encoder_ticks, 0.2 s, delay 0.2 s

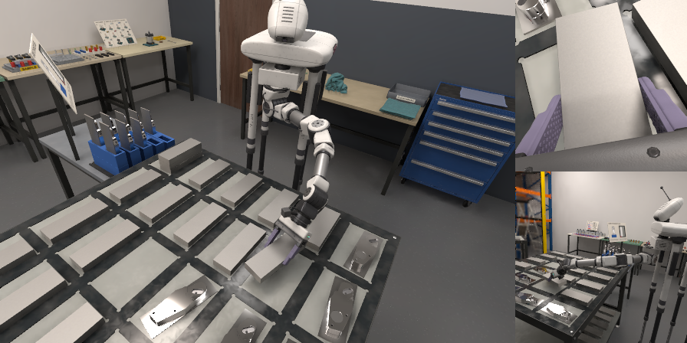R joints -52 96 110 52 40 44 48, 978 238 62, 61 -34 -71, -47 -88 2, 75. Torso joints 675. Base. Camera 1590 329 820, -78 -23 -58, -32 94 6
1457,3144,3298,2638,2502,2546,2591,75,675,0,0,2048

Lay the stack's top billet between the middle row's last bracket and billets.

1510,3126,3333,2521,2517,2507,2511,65,676,0,0,2048
